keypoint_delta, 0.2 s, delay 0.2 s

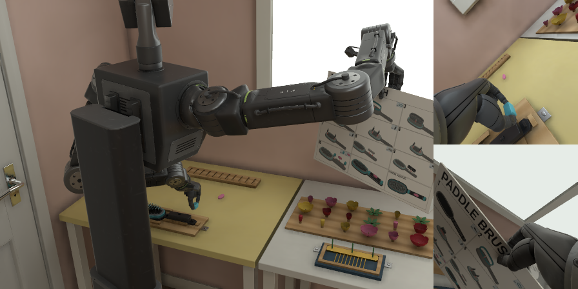R 457 431 1304, 0 100 0, 68 0 73, 0, tips 12 30 105, 16 42 105, 4 41 103, -11 38 102, -23 41 92. L -110 872 1471, 2 100 3, -42 3 -91, 11, tips 12 -23 104, 12 -56 105, 5 -38 53, -9 -35 47, -18 -35 43. Base. Camera 1758, -1 40 92, 100 4 0

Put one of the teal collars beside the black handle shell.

R500499501499500500499500500t500515494i500490496m500499499r501497499l500500500 L496535492501499504491501484t502483495i503515494m500500501r500500500l500500501 B500500500
